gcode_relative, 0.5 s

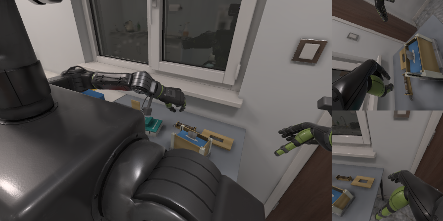R 437 -427 204, 13 56 -82, 98 -22 1, 96, tips 15 -12 123, 21 106 124, 4 106 125, -13 107 122, -28 104 102. L 503 -46 179, 54 4 -84, -34 93 -17, 4, tips 15 -33 124, 16 -61 126, 6 -44 74, -10 -40 66, -21 -39 59. Base. Camera -67 -248 541, 78 35 -52, 43 -90 3

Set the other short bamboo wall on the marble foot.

T2 G91 G1 X40.0 Y97.6 Z-4.7 A0.5 B-0.2 C19.3 S3.8
